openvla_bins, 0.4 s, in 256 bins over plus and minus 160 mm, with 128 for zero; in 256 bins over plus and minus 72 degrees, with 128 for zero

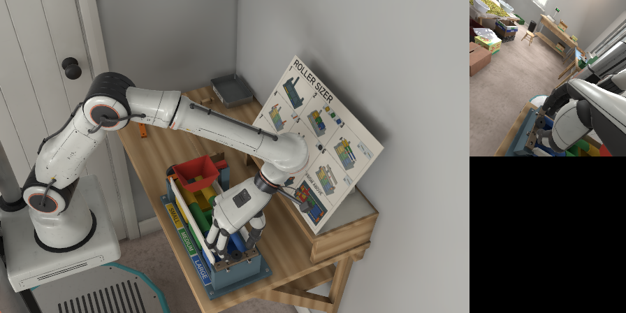R 7 229 1309, -2 70 71, -91 29 -31, 47, tips 21 32 176, 34 101 178, 9 100 178, -14 57 94, -30 56 84. Base. Camera 1232, 2 -71 -71

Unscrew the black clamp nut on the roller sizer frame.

127 133 133 128 128 128 88 128 128 128 128 128 128 128 128 128 128 128 128 128 128 128 128 128 128
